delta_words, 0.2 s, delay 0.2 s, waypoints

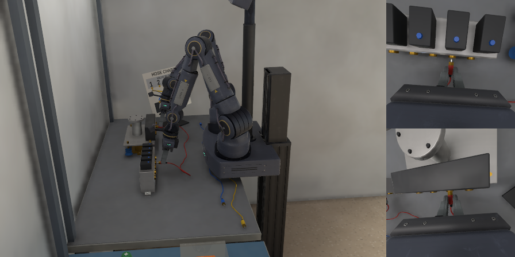R -193 756 1931, -26 93 -27, -7 26 96, 11. L -156 801 1592, -27 96 -2, -7 0 100, 11. Base. Camera 1715, -1 38 93, 100 3 0

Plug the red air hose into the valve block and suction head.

R right 1 tipright 1 close 11 L left 15 up 1 near 1 tipaway 0 close 11 B501500500
